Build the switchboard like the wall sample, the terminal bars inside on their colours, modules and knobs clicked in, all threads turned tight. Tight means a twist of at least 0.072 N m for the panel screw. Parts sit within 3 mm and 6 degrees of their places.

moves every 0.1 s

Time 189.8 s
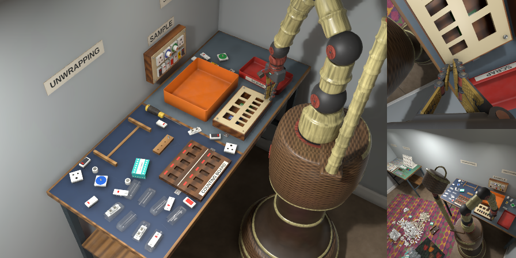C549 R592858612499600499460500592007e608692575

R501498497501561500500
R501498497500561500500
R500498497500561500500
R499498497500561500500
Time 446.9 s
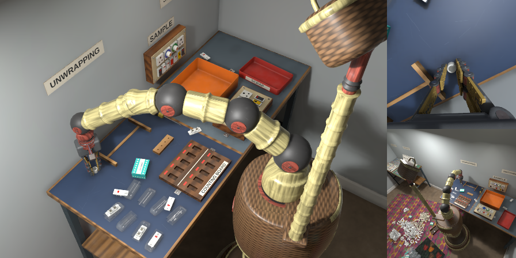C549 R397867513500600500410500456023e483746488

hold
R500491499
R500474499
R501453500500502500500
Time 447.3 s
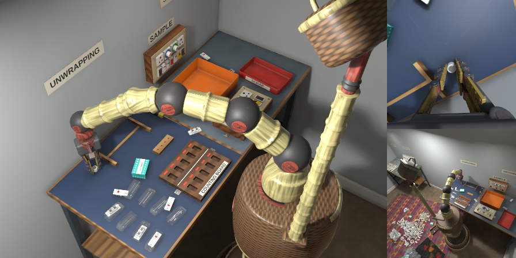C549 R397863514500600500410500456023e484743487

R505440502500506500500
R518444508500510499500
R537460518500511499500
R553480527500511499500
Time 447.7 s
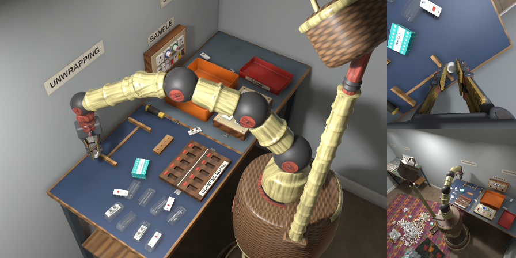C549 R404842517500600500406500466023e492727488

R560492531500512499500
R561499531500512499500
R561502531500512498500
R561502531500511498500
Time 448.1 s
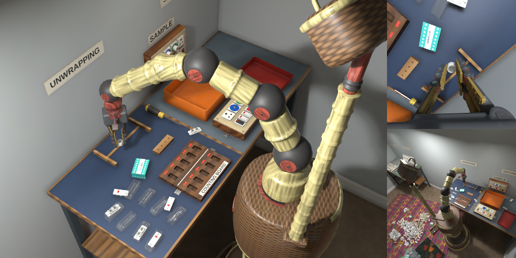C549 R428840530499600500402499481023e507713493

R561501532500511499500
R561501532500512499500
R561501532501512499500
R561502531501512498500
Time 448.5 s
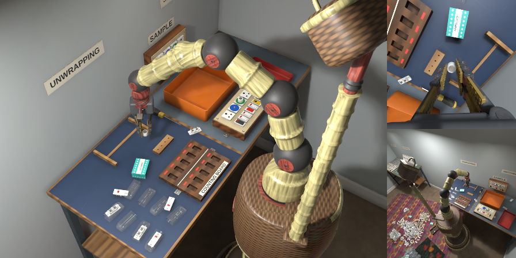C549 R453840543499600500400499498023e521705499

R560502531500511499500
R560502532500511499500
R561501532500511499500
R561501532501512498500
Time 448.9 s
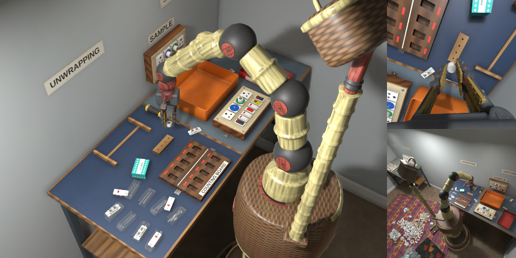C549 R478840556499600499401499513023e534700504

R561501531501512498500
R560501532501512499500
R560501532500511499500
R561501532500511499500
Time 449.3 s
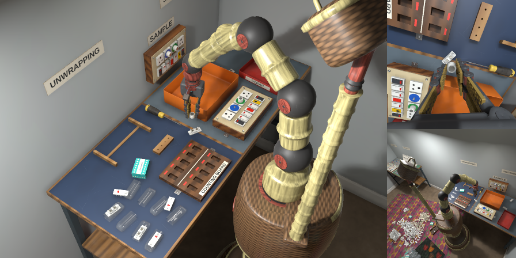C549 R503841569499600499404499529023e546697508

R561501532501512499500
R560501532501512499500
R560500532501511498500
R560502532500511498500
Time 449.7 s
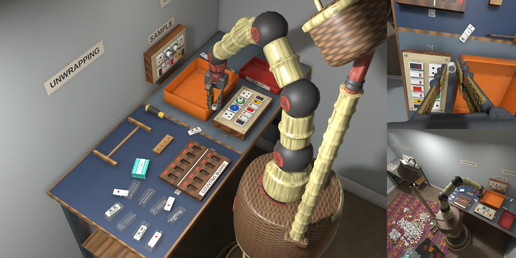C549 R528841582499600499410500544023e557696514

R560505532500512498500
R550513526501510499500
R532524518501506499500
R515526508
